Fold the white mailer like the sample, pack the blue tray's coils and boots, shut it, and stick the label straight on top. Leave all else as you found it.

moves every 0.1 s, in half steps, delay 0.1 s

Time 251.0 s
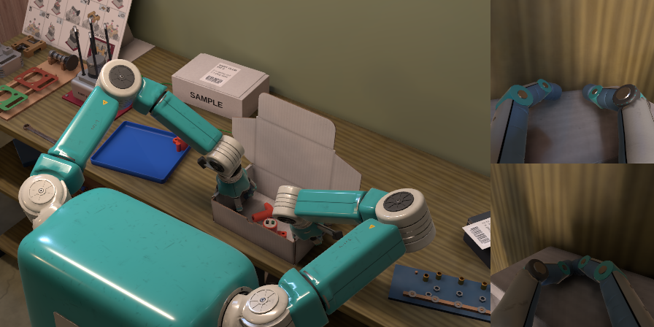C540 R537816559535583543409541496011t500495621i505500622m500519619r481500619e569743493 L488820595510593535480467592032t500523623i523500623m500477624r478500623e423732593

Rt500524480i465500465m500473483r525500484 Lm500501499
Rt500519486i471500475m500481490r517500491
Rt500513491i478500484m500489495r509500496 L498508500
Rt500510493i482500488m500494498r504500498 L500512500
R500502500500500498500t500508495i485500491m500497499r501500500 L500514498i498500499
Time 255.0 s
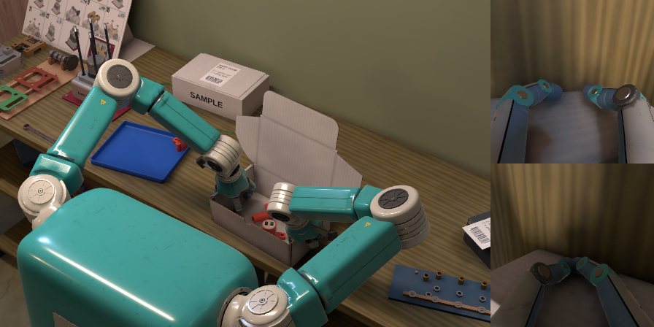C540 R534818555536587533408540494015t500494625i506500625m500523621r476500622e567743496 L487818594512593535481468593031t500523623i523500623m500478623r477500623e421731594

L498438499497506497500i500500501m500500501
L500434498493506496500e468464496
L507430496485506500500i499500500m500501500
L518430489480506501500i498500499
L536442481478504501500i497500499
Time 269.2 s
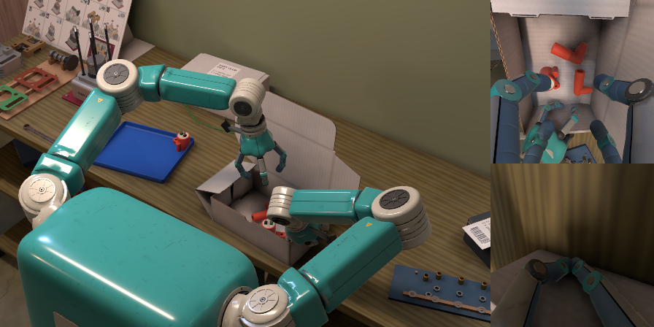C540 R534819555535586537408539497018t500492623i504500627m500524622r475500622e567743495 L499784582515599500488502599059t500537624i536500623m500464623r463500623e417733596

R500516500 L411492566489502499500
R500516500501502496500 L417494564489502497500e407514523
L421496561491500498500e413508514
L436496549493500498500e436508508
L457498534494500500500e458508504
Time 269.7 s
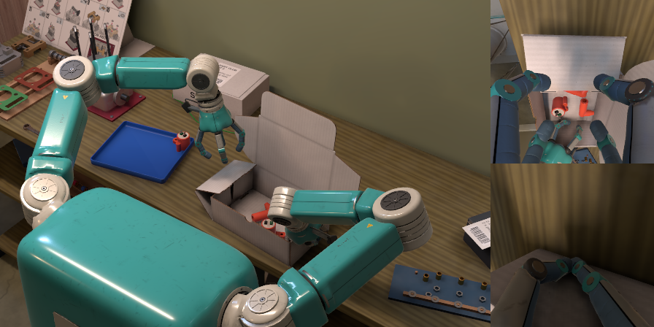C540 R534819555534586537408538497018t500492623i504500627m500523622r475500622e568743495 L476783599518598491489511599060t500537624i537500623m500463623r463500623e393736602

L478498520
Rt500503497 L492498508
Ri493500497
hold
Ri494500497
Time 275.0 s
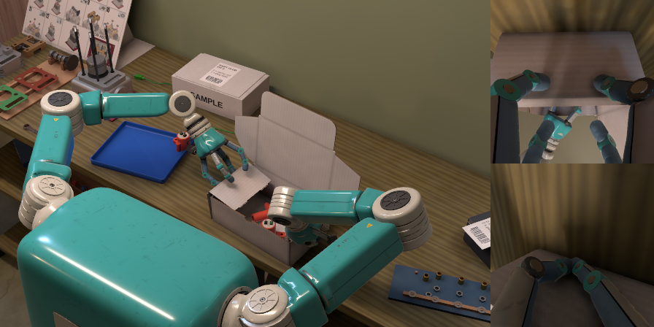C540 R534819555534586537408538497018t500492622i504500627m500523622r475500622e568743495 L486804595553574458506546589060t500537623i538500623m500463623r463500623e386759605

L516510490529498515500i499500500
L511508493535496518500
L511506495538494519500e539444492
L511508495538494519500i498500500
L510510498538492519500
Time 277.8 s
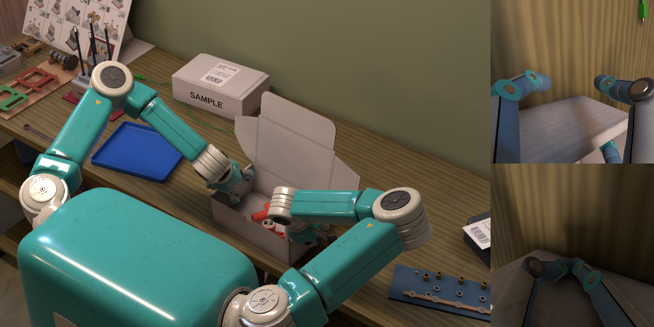C540 R534819555534586537408538497018t500492622i504500627m500524622r475500622e567743495 L485812600522578559478445580061t500537623i537500623m500463623r462500623e416737598

L496506507492508492500
L498508507494506493500
L498510507r504500499
L497512505
L497514505r504500499
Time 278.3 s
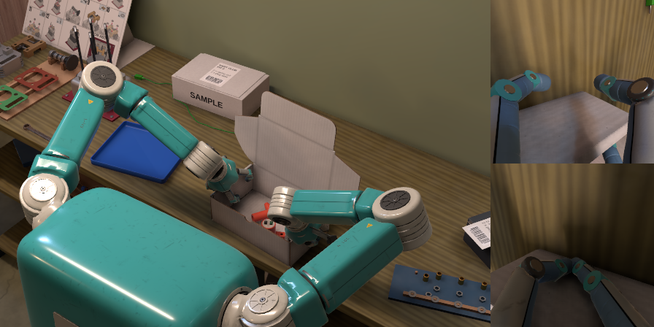C540 R534819555534586537408538497018t500492622i504500627m500524622r475500622e567743495 L485814601530579554479450584060t500537623i537500623m500464623r463500623e411738600

L495514505
L495514505
L497514503
L497516503
L497516503r504500500
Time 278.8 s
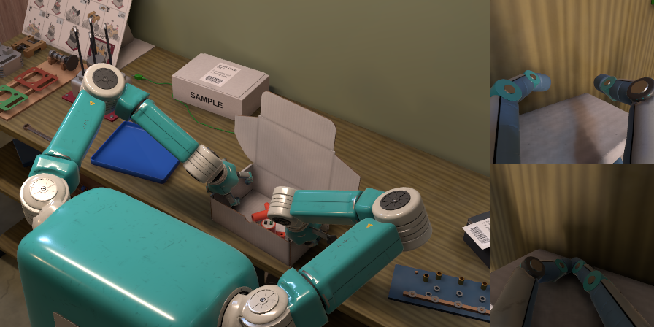C540 R534819555534586537408538497018t500492622i504500627m500524622r475500622e567743495 L486816601530579554479450584059t500537623i537500623m500464623r463500623e412740600

L497516503
L497520503m500501500
L497520503500500500500
L497522505
hold
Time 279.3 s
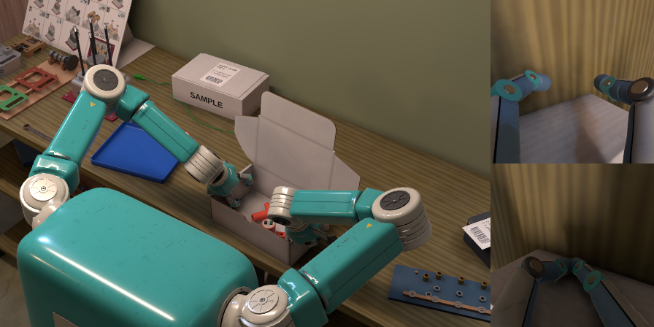C540 R534819555535586537408538497018t500492622i504500627m500524622r475500622e567743495 L486817601530580552479452585058t500537623i537500623m500465623r464500623e412741600

Lm500500499r502500500
hold
Lm500499500
Lm500499500r501500500
L497520505t500502500i503500500m500496500r498500500
L497522505m500496500
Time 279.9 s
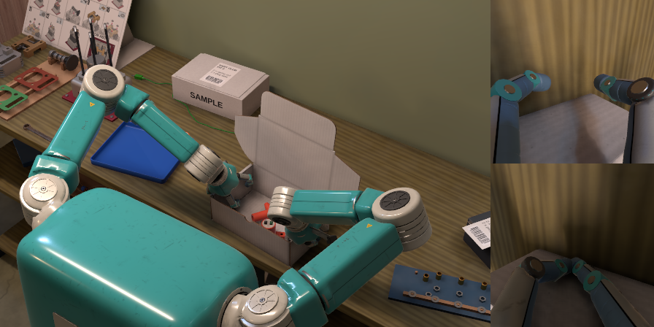C540 R534819555535586537408538497018t500492622i504500627m500524622r475500622e567743495 L486817601529580552480452586060t500537623i537500623m500463623r464500623e412741600

L497526505r498500500
L499530504r498500500
L499532504
L497534503
L497536505
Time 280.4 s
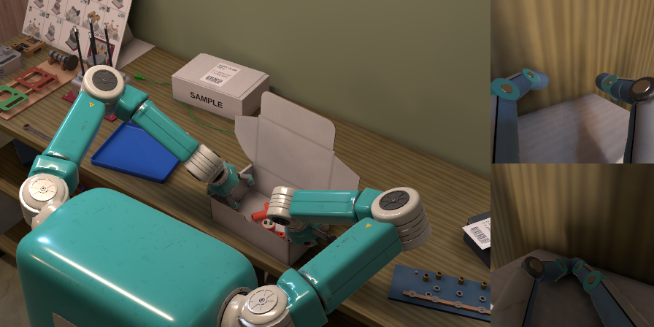C540 R534819555535586537408538497018t500492621i504500627m500524622r475500622e567743495 L486818600530581551480454586064t500539623i539500623m500461623r461500623e412741600

hold
L497534505
Lm500500501
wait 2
L498530507512498497500
L498528507514498497500
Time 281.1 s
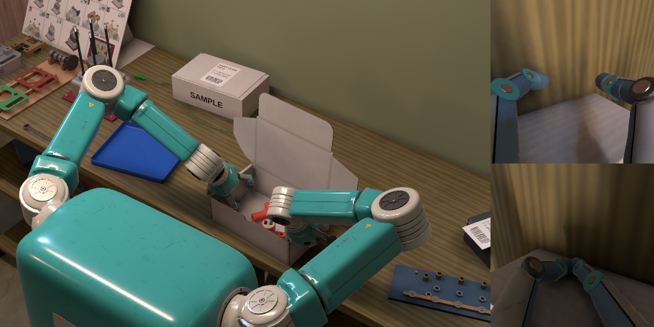C540 R534819555535586537408538497018t500492621i504500627m500524622r475500622e567743495 L486818600530582550480454587063t500539623i539500623m500462623r461500623e411741600

L498524507515496494500m500499500
L500522506515496494500
L500518506515498494500
L500516506515498492500
Ri494500498 L500516506515498492500
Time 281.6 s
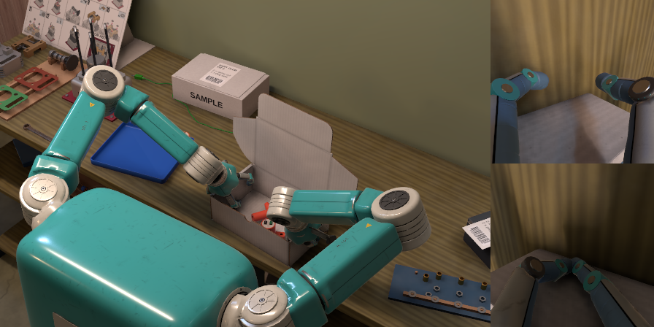C540 R534819555535586537408538497018t500492621i504500627m500524622r475500622e567743495 L486817601532578554478450584064t500539623i539500623m500461623r461500623e412741600

L499518504515498494500
L499524502511498495500
L499530502
L499534502
L499538502
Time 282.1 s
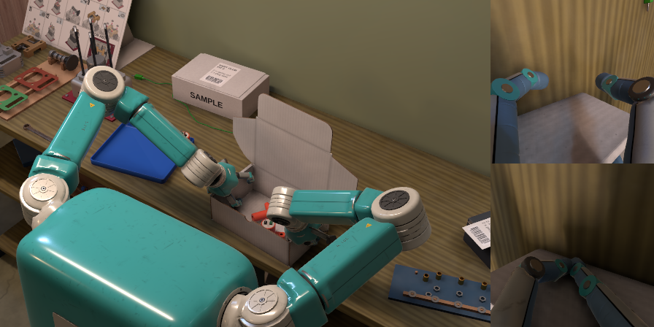C540 R534819555535586537408539497018t500492622i504500627m500524622r475500622e567743495 L486816601534575557477448582064t500539623i539500623m500461623r461500623e412742600

hold
hold
hold
hold
L497532505
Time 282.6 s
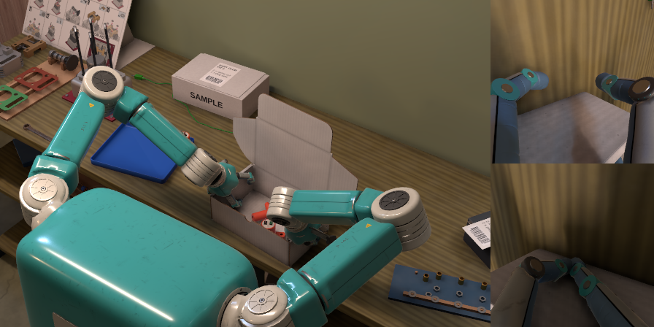C540 R534819555535586537408539497018t500492622i504500627m500524622r475500622e567743495 L487817601534576555477450583064t500539623i539500623m500461623r461500623e411742600

L499528504510498498500
L499520502508498498500
L500512502508498498500
L502504501508498498500
L502498500503500497500
L504494499
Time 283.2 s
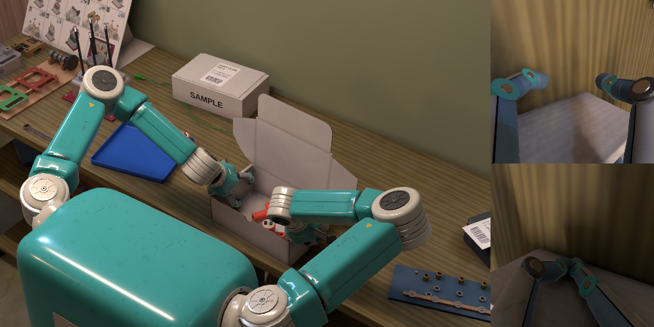C540 R534819555535586537408539497018t500492622i504500627m500524622r475500622e567743495 L486816601534576555478450584064t500539623i539500623m500461623r461500623e411741600

L504492499
L504494499502500500500
hold
hold
hold
L498502500504498499500
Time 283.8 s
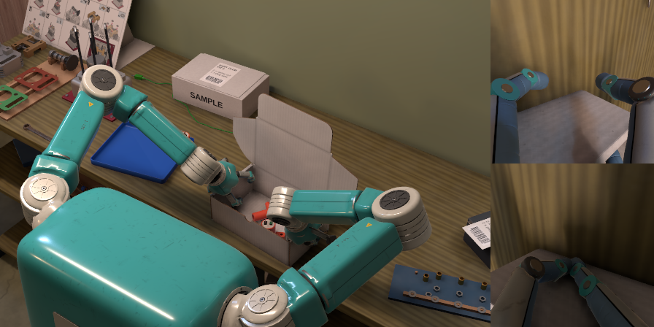C540 R534819555535586537408539497018t500492622i504500627m500524622r475500622e567743495 L487815601535576555478450583064t500539623i539500623m500461623r461500623e411741600

L497508503506496500500
L497514503506496500500
L497520503506498500500
L497528503
L497534503e513520501
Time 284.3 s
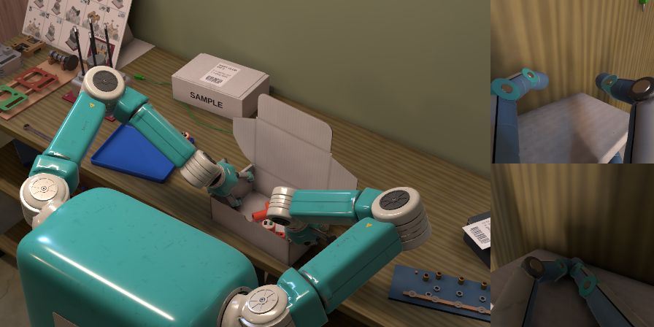C540 R534819555535586537408539497018t500492622i504500627m500524622r475500622e567743495 L486816602535573558477446581064t500539623i539500623m500461623r461500623e412742600

L497538503e515524500
L499542502e518526499
hold
R503500503500500500500 L503502503500500500500
hold
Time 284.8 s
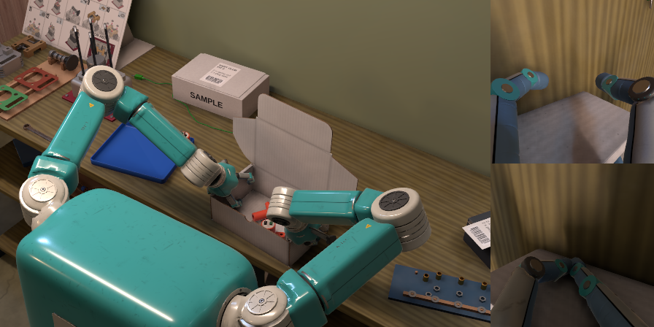C540 R533819555534586537408538497018t500492622i504500627m500524622r475500622e568743494 L486817601534577554478451584064t500539623i539500623m500461623r461500623e411741600

hold
hold
hold
hold
hold
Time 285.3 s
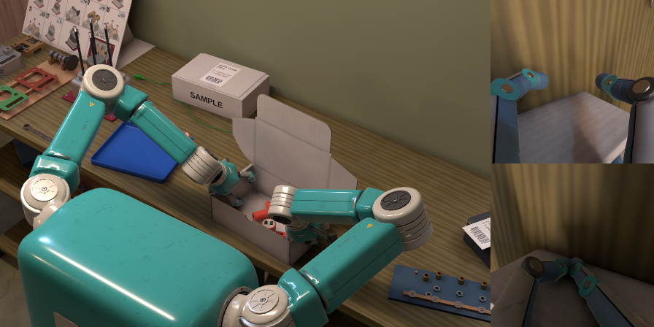C540 R534818556534586537408538497019t500492622i504500627m500524622r475500622e568743495 L487816602535576555478450584064t500539623i539500623m500461623r461500623e411741600

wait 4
Rt500499499i497500499m500499500r499500500 L499500496t500504501i503500500m500497500r496500500
Rt500485501i513500503m500505501r495500501 L500496494502500500500
Rt500471500i531500501m500510501r490500501 L503484489497500505500t500503500i503500500
Rt500470500i530500498m500512501r489500501 L502470483492500508500
R500498498t500482499i526500495 L499454480485500514500
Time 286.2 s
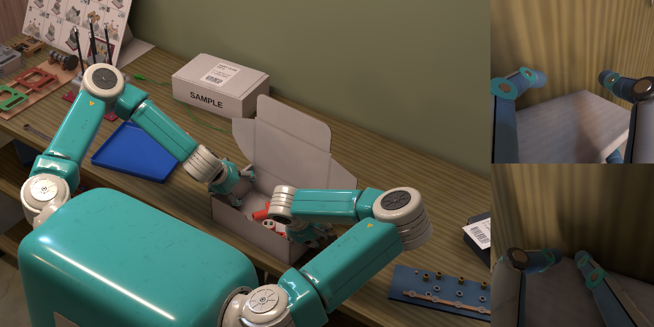C540 R534818556534586537408538497052t500466622i523500629m500532623r468500623e568743494 L487813600532579552480452585071t500543623i542500623m500458623r458500623e412738599

R500492500500502498500t500494500i516500495 L493446481478500520500m500499500
R498474500496502499500i508500497 L490442484472500521500
R498456500494504500500t500501501 L486442487468502520500
R498442499490506502500 L483444492467502517500
R499434496487506507500t500502500 L479446499467502515500
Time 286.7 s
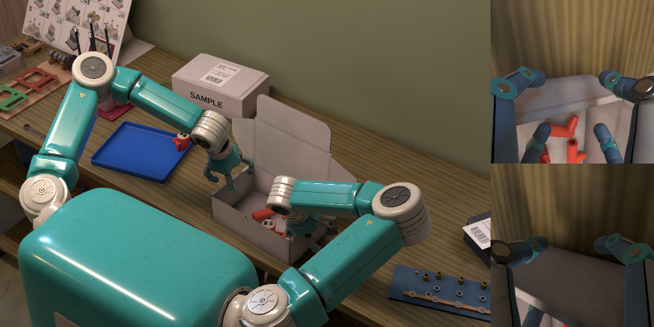C540 R534810556535588532407537498062t500461623i538500624m500536623r464500623e567738494 L484799596517594529487473595071t500543623i542500623m500458623r457500623e407730597

R500434492484504512500 L468446512466500511500
R499440488482500519500t500501500i499500499 L455446526465498507500
R499444486482496525500 L442446539468494504500
R504448483482494527500e516484465 L439450546472492503500e441498504
R513448476486488526500t500501501e518486458 L452462537478494501500
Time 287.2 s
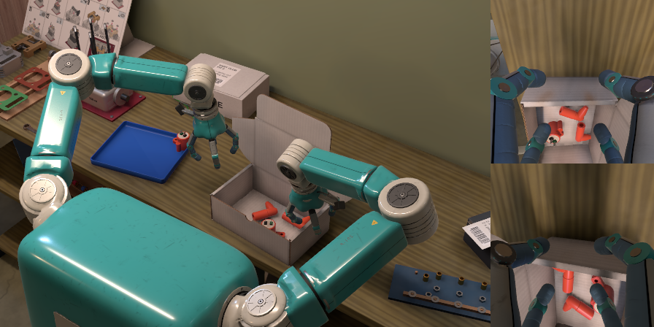C540 R534795552517597517402519492061t500462623i537500623m500537623r464500623e569732487 L472786603511599500485502599072t500543623i542500623m500457623r457500623e393729599

R520446472489480523500 L469474524485496500500
R528446470495474520500 L484486510
R534446471497470519500
R534448471498470517500
R530452472500472515500
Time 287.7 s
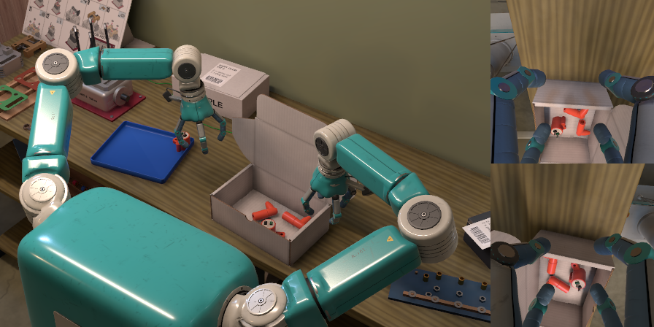C540 R541781545495599513405499468060t500463623i537500623m500537623r464500623e575731473 L467782606511599493483509598072t500543623i542500623m500457623r457500623e389729599

R521464478499478511500
R515476486500486508500
R507486494499494504500
hold
hold
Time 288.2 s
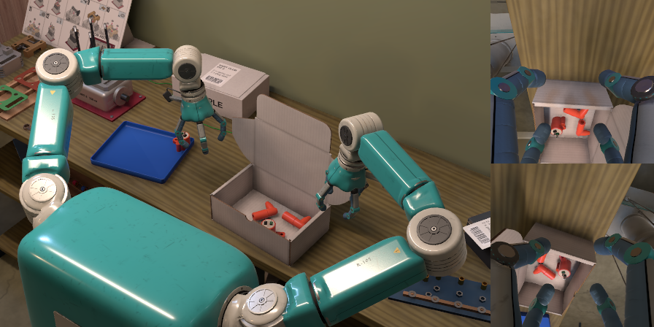C540 R544775542487598511410493457060t500463623i537500623m500537623r464500623e576731468 L467783606511599493483509598072t500543623i542500623m500457623r457500623e390729599

hold
hold
hold
R499498496
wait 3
L494500508500500502500t500504500i504500500m500496500r496500500
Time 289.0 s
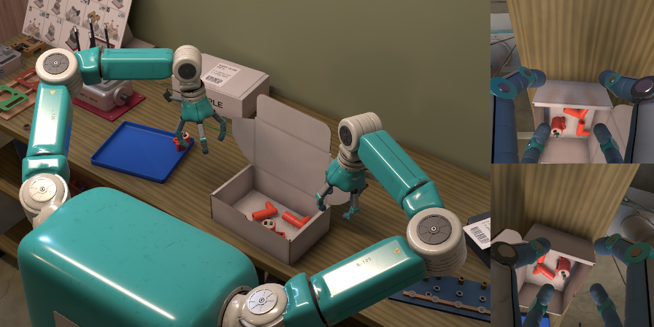C540 R544776541487599511410493457060t500463623i537500623m500537623r464500623e576731468 L467783606511599493483508598072t500543623i542500623m500457623r457500623e390729599

L488504519500502502500
L483510539503504503500t500503500r497500500
L477516555503506503500
L472520571505506505500
L470524584507508504500
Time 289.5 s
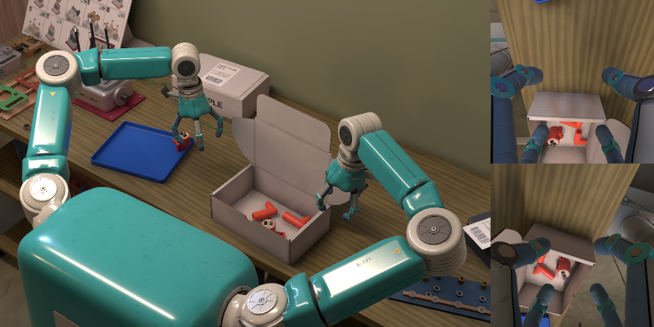C540 R544776541487599511410493458060t500463623i537500623m500537623r464500623e576731468 L463786616508599494486507599079t500546623i546500623m500454623r454500623e388733600

L469528590506508507500e508520506
L469532590506508507500e516518506
L470534586507508504500
L471540582507506504500
L474540570505504503500
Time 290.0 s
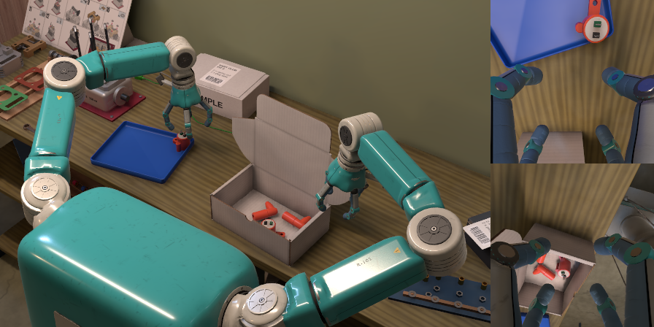C540 R544776541487599511410493458060t500463623i537500623m500537623r464500623e576731468 L455795640503600499493501600079t500546623i546500623m500454623r454500623e392739603

L479536557503504503500
L485524539
L489514523502502501500
L495506512
hold
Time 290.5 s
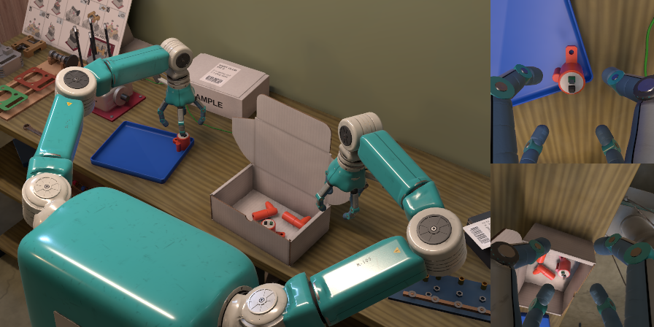C540 R544776541487599511410493458060t500463623i537500623m500537623r464500623e576731468 L450803652500600501496499600079t500546623i546500623m500454623r454500623e396745604

hold
hold
hold
L500504498t500496500i496500500m500504500r504500500
L500514498t500495500i495500500m500505500r505500500
L499526496t500495500m500505500r505500500
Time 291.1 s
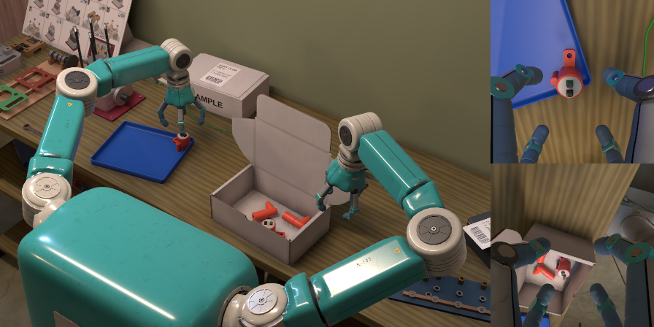C540 R544776541487599511410493458060t500463623i537500623m500537623r464500623e576731468 L450804652500600502496498600075t500544623i545500623m500455623r456500623e396746604

L499534496498500500500t500495500i495500500m500505500r505500500
L497534497t500495500i495500500m500505500r505500500
L499528496t500495500i495500500m500505500r505500500
L499524496t500495500i495500500m500505500r505500500e500508502
L500520498t500495500i495500500m500505500r505500500e502504501
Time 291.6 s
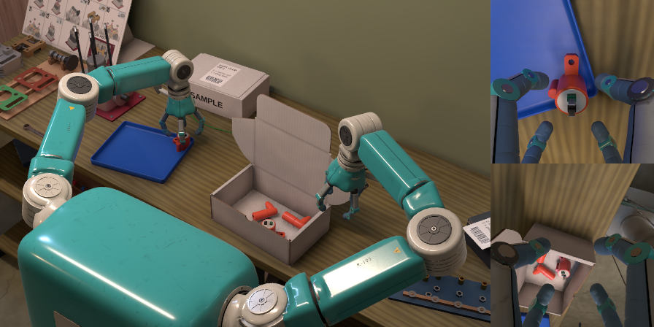C540 R544776541487599511410493458060t500463623i537500623m500537623r464500623e576731468 L450813652500600501496499600061t500537623i538500623m500462623r463500623e396750604

L498516499t500495500i494500500m500506500r505500500
R500498498 L498512499t500495500i494500500m500506500r505500500
L500504500t500495500i494500500m500506500r505500500
L500500498t500495500i494500500m500506500r505500500
Lt500495500i494500500m500506500r505500500
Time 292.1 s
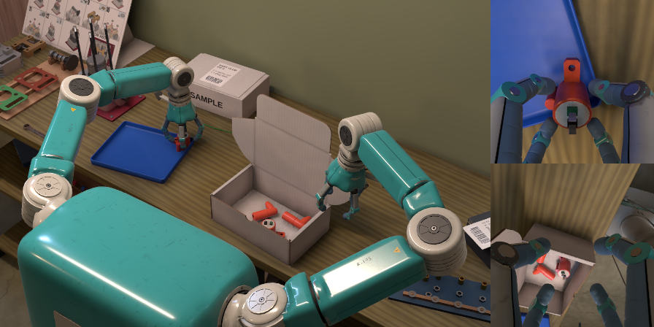C540 R544776541487599511410493457060t500463623i537500623m500537623r464500623e576731468 L450817652500600501496499600045t500529623i529500624m500471623r470500623e396751605

Lt500495500i494500500m500506500r505500500
Lt500495500i494500500m500506500r505500500
Lt500495500i494500500m500506500r505500500
Lt500501500i499500500m500506500r505500500
Li500500499m500501499r505500500
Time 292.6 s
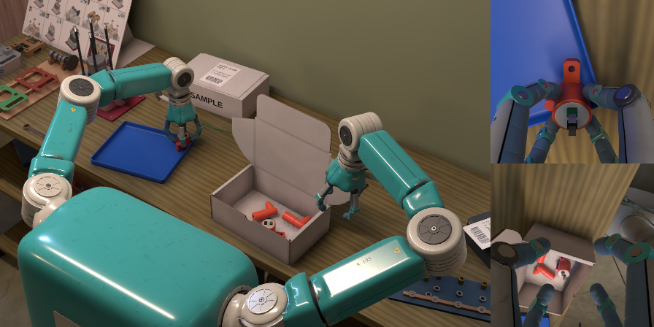C540 R544776541487599511410493458060t500463623i537500623m500537623r464500623e576731468 L450817652500600501496499600032t500524624i523500624m500478624r477500624e396751605

Lt500497499i496500498m500503498r502500499
Lt500489496i485500494m500513494r511500495
Lt500485494i478500490m500521490r518500491
Lt500486494i478500490m500521490r519500491
Lt500486494m500521490r519500491
L500488498
L500476498
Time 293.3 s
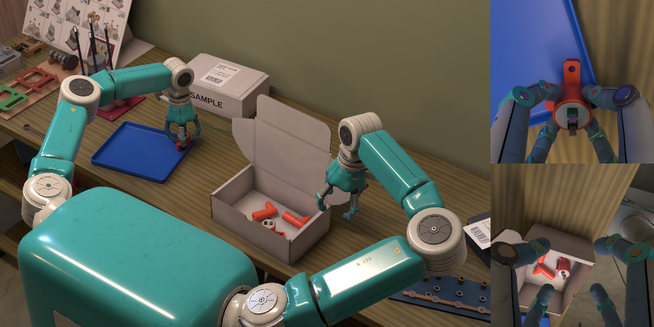C540 R544776541487599511410493458060t500463623i537500623m500537623r464500623e576731468 L450816652500600501496499600029t500522623i522500623m500479623r479500623e396751605

L500458500
L500444498
L501434487t500484493i477500489m500523489r521500490
L508432473500502500500t500482492i474500487m500525487r523500488
L515440455t500481491i472500485m500527485r525500486e488464493
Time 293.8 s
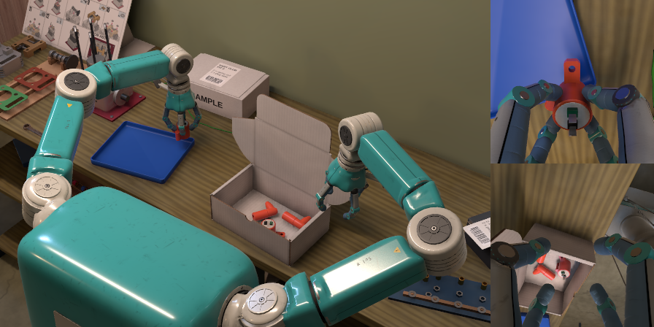C540 R544776541487599511410493458060t500463623i537500623m500537623r464500623e576731468 L451802649500600501497499600029t500522623i522500623m500479623r479500623e394744604

L521454437e483466492
L527468419e485466491
L530476406
L533482401498502500500
L533484401
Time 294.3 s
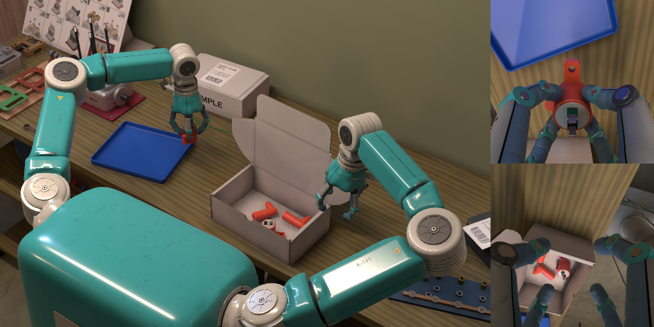C540 R544776541487599511410493458060t500463623i537500623m500537623r464500623e576731468 L459795628500600501497499600029t500522623i522500623m500480623r479500623e391736602

L537484402
L542482403e523478492
L546482406e537478491
L551482409500502500500e545484491
L554484412e555486488
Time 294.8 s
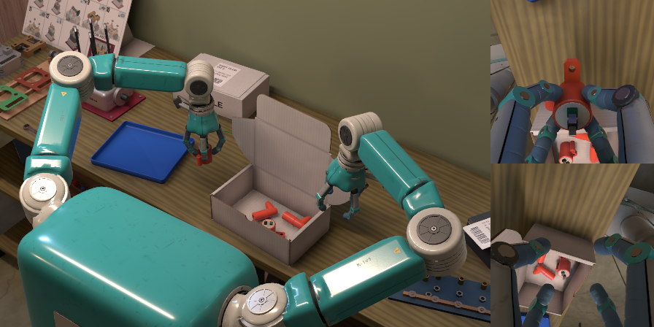C540 R544776541487599511410493458060t500463623i537500623m500537623r464500623e576731468 L471791602500600501498499600029t500522623i522500623m500480623r479500623e399731600

L555484416e558482483
L551484425i472499485m499527485r524499487
L542486436i472499485m499527485r524499487
L530488455i472499485m499527485r524499487
L517492471t500481490i473499484m499527484r524499486
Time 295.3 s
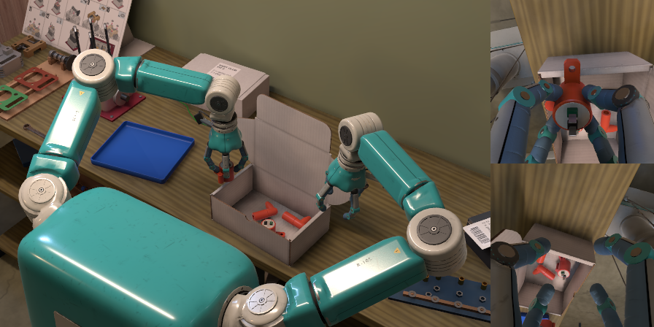C540 R544776541487599511410493458060t500463623i537500623m500537623r464500623e576731468 L484788584500600501498499600029t500522623i522500623m500480623r479500623e412728595

L509494485i472499484m499527484r524499486
Li472499485m499527485r524499487
Li472499484m498527484r524499487
Li472499484m498527484r524499487
L500496500i472499484m498527484r524499487
L512498499i472498484m498527484r524498487
L529500499i472498484m498527484r524498487
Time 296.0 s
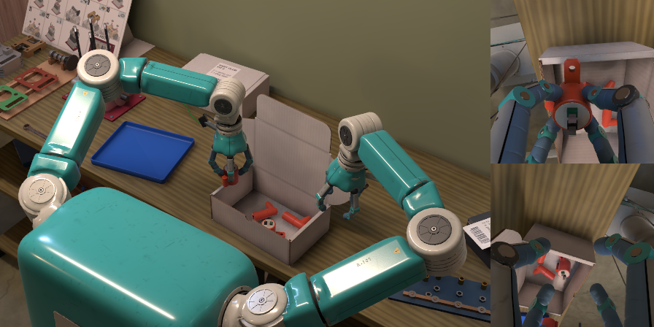C540 R544776541487599511410493458060t500463623i537500623m500537623r464500623e576731468 L485788583500600501498499600029t500522623i522500623m500480623r479500623e415728595

L544510501500498500500i472498484m498527484r524498487
L550524504i472498484m498527484r524498487
L544544510500498500500i472498484m498527484r524498487e543528491
L530560513i472498484m498527484r524498487e530532497
L517568516500498498500i472498484m498527484r524498487e519536503
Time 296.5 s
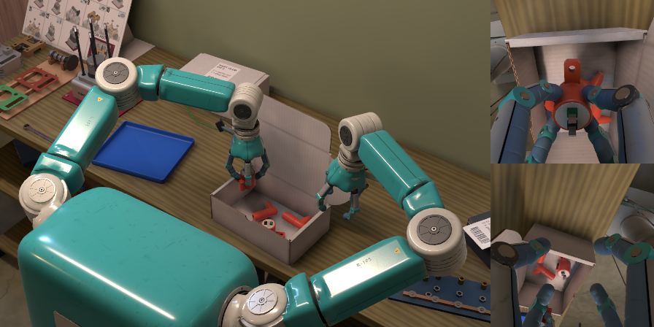C540 R544776541487599511410493458060t500463623i537500623m500537623r464500623e576731468 L497796585500600501497499600029t500522623i522500623m500480623r479500623e426734593

L508570516i472498484m498527484r524498487
L505560511i472498484m498527484r524498487
L504548507i472498484m498527484r524498487
L501534504i472498484m498527484r524498487
L500526500i472498484m498527484r524498487
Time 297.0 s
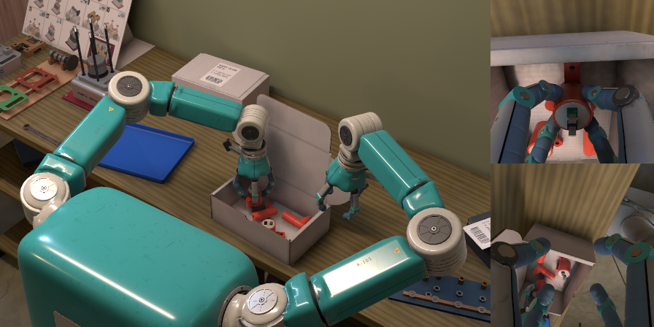C540 R544776541487599511410493458060t500463623i537500623m500537623r464500623e576731468 L499813589500600500497500600029t500522623i522500623m500480623r479500623e428743594

L500516498i472498484m498527484r524498487
L500508498i472498484m498527484r524498487
Li472498484m497527485r524498488
L498498499i472498484m497527485r523498488
Li472498484m497527484r524498487
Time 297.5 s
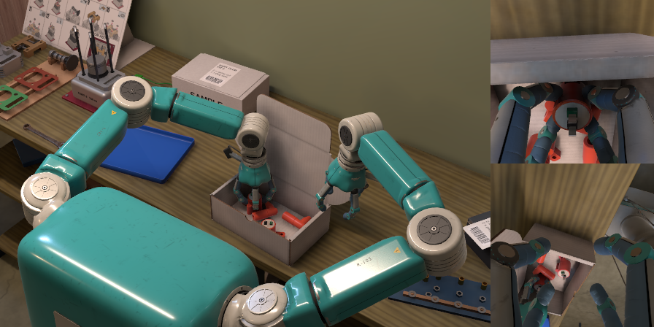C540 R544776541487599511410493458060t500463623i537500623m500537623r464500623e576731468 L499817589501600500497500600029t500522623i522500623m500480623r479500623e429745594

Li472498484m497527484r524497487
Lt500485493i478498489m498521489r518498491
L500496498t500495498i492499497m499508497r507499498
Lt500501500i501500500m500499500r499500500
Lt500502500i502500500m500498500r498500500
Lt500503500i503500500m500497500r497500500
Lt500504500i503500500m500497500r496500500
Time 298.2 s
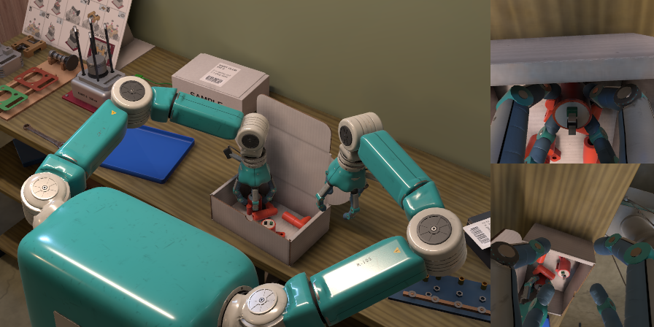C540 R544776541487599511410493458060t500463623i537500623m500537623r464500623e576731468 L499817589501600500497500600034t500525623i525500624m500477624r476500623e429745594

Lt500509500i509500500m500490500r491500500
Lt500506500
Lt500504500
Li502500500
L500496498m500499500
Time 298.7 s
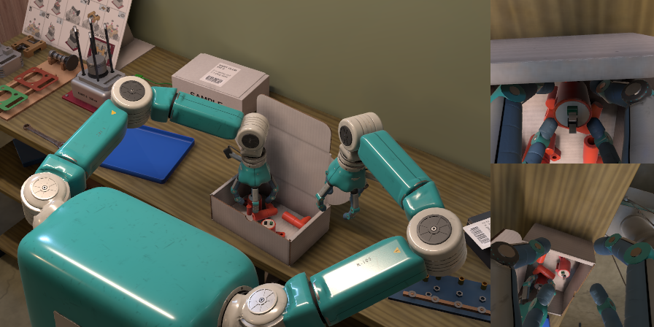C540 R544776541487599511410493458060t500463623i537500623m500537623r464500623e576731468 L499817588501600500497500600052t500532623i533500624m500467624r468500623e429745594

L498486499
L498470499
L497448497
L496432491e494460493
L493424481e492454492
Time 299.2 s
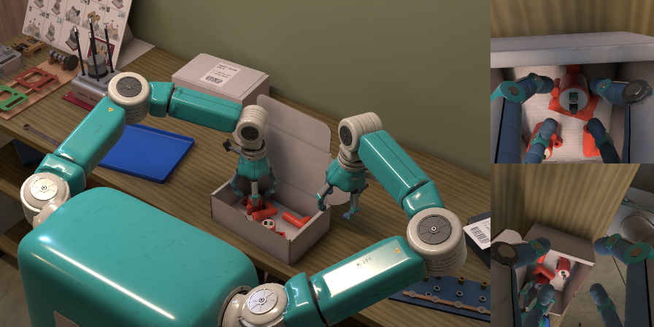C540 R544776541487599511410493458060t500463623i537500623m500537623r464500623e576731468 L499807588501600500497500600052t500533623i533500624m500467624r468500623e427740594

L490426476e490458492
L488442478e490468494
L489462482
L495478489
hold
